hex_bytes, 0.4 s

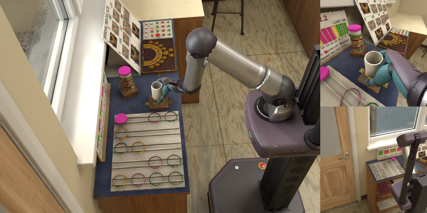R -93 1230 1049, -57 82 -9, -24 -7 97, 65, tips 15 7 125, 23 86 125, 6 86 125, -10 41 64, -22 39 58. Base. Camera 1297, -5 78 62, 100 6 0

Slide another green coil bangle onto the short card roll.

A747ED46785080A78D4818008008008008008008008008008007FF81580C7F9803800800800
